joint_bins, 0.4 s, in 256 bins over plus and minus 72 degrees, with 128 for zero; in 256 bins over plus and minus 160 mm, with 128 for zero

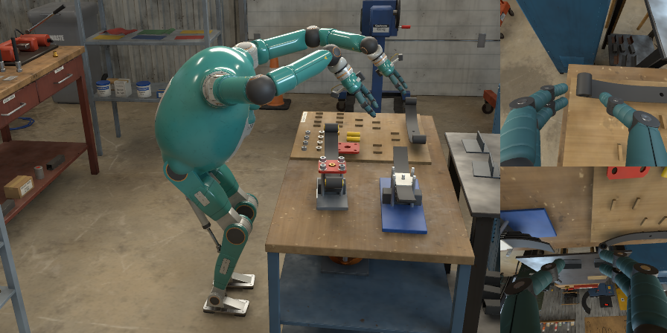R joints 113 88 -66 110 78 -76 -36, 605 -289 213, 61 -1 -79, 2 100 1, 51, tips 0 -37 146, 12 31 147, -12 31 147. L joints 116 61 -80 78 -109 62 -41, 749 211 132, 62 0 -78, -1 -100 -1, 46, tips 0 32 145, 12 -31 147, -12 -31 146. Torso joints 380. Base. Camera 518 -2251 886, -16 90 -41, 99 15 -4

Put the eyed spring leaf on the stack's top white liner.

126 97 124 93 115 133 122 86 128 134 129 128 130 129 128 130 129 127 128 128 128 127 127 128 94 128 128 128 128 128 128 128 128 128 128 128 128 128
